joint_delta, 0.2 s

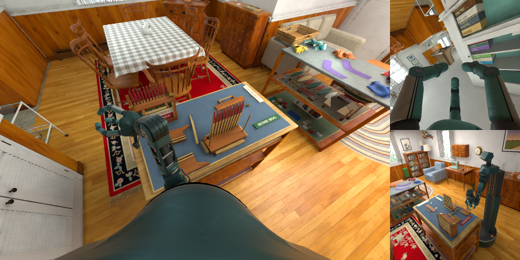R joints -25 23 136 24 -104 -52, 427 341 1201, 19 98 -1, -55 12 83, 32, tips 0 -25 153, 21 12 152, -21 12 152. Torso joints 698. Base. Camera 104 1 1583, 59 1 -81, 1 -100 0

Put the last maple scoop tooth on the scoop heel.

R527512480511485456501t500501501i500500500m500500500 B500500500
